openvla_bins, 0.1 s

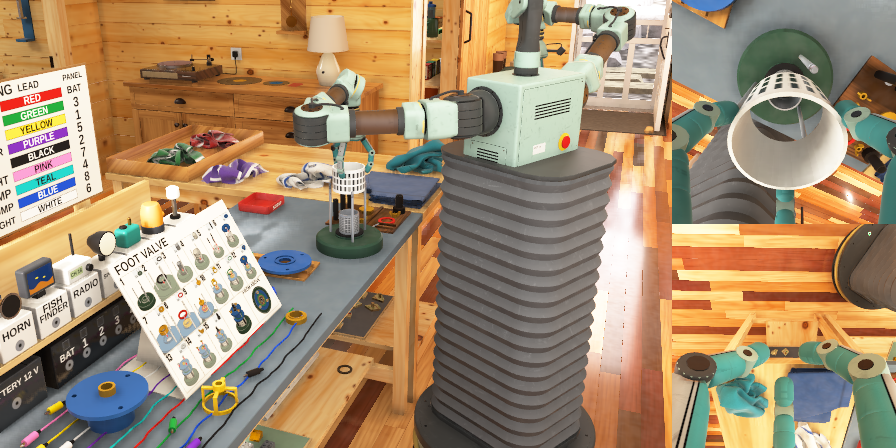R 666 -478 2393, 1 93 36, -78 23 -58, 30, tips 0 -23 146, 20 12 147, -20 12 147. L 38 -158 2008, 1 94 35, -61 -27 74, 88, tips 0 55 147, 45 -24 147, -45 -24 147. Base. Camera 1601, -1 -93 -36

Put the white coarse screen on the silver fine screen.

128 128 127 128 128 128 54 128 128 128 128 128 128 128 128 128 128 144 134 128 128 128 132 128 128 128 128 128 128 128 128 128 128 128 128
